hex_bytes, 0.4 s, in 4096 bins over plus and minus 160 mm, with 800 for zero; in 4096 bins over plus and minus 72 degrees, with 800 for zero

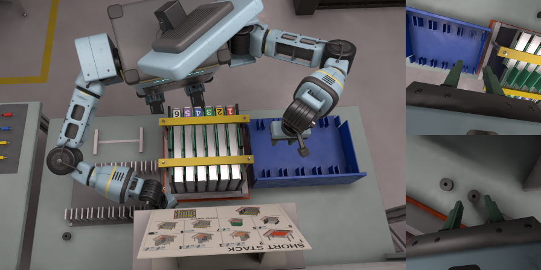R -114 1304 163, 27 91 -31, -75 0 -66, 45. L 270 997 371, 0 100 0, -100 0 -5, 44. Base. Camera 2119, 1 93 37, 100 -1 0

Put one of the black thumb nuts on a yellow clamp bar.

81081096F8008008009858008008008008008009A6800800800
